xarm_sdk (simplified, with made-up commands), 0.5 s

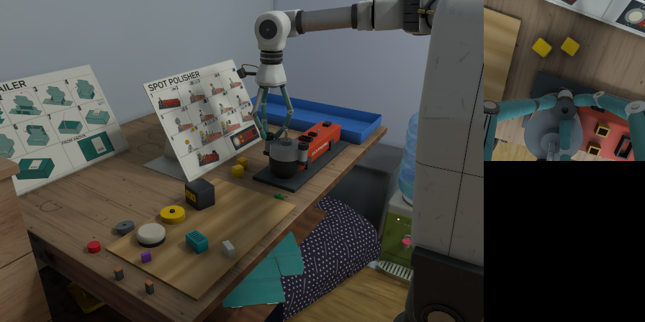R 552 -429 874, 0 0 -100, -17 -98 0, 25, tips 0 -18 199, 17 9 199, -16 11 200. Base. Camera -3 468 1297, 53 -73 -44, -81 -59 0
arm.set_servo_cartesian([551.7, -429.2, 873.8, 179.8, 0.1, -10.0])
arm.set_gripper_position(121)
arm.move_thumb(0.0, -17.9, 199.1)
arm.move_index(16.8, 9.4, 199.5)
arm.move_middle(-16.3, 10.9, 199.7)
base.move(0.0, 0.0, 0.0)

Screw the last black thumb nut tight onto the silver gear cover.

arm.set_servo_cartesian([551.3, -429.4, 877.5, 180.0, 0.1, 37.0])
arm.set_gripper_position(161)
arm.move_thumb(0.0, -22.1, 199.2)
arm.move_index(20.3, 11.4, 199.5)
arm.move_middle(-19.1, 12.1, 199.8)
base.move(0.0, 0.2, 0.0)
